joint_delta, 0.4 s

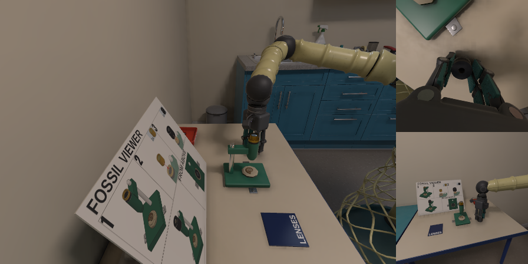R joints 104 41 73 101 -80 -81 -147, 756 -158 31, -1 0 -100, 42 -91 -1, 39. Torso joints 475. Camera 1042 437 456, -11 -87 -49, -99 14 -4

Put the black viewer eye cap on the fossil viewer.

R521500511497520477487490 T499
